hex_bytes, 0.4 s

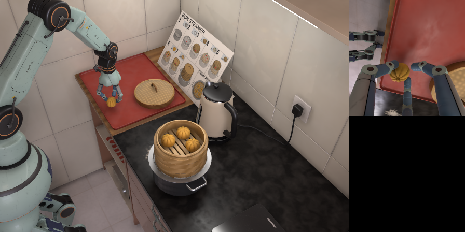R -280 1103 1242, -1 100 -4, 94 2 33, 36, tips 0 -28 146, 16 9 143, -25 17 146. Base. Camera 1159, 0 70 71, 100 0 0

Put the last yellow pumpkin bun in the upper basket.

41782C5978217EA81ADB2800800800800800800800800800800800800
